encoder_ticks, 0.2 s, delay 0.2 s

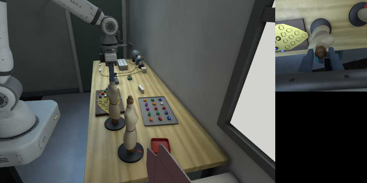R joints -16 7 116 0 57 -168, 462 115 276, 0 0 -100, 6 -100 0, 32. Torso joints 560. Base. Camera 490 -572 562, 12 88 -47, 99 -13 1
1866,2132,3369,2047,2692,140,32,560,0,0,2048

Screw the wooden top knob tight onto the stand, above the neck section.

1866,2131,3369,2048,2692,140,16,560,0,0,2048
